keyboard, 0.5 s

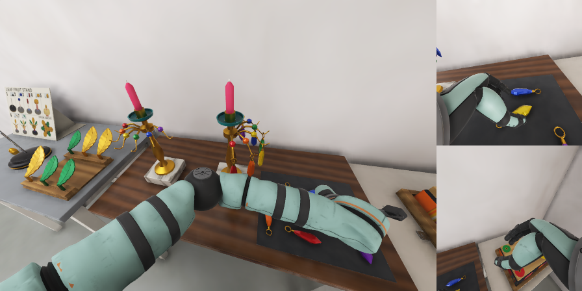R 459 27 78, -22 82 52, 92 0 40, 36, tips 12 15 105, 18 63 106, 4 64 106. L 307 435 228, 51 85 9, 18 0 -98, 33, tips 13 -8 105, 13 -70 105, 5 -37 62. Base. Head 15 25. Camera 507, -4 63 77, 100 7 0

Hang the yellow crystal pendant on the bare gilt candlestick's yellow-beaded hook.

L> d6 f26 w9 q1 j2
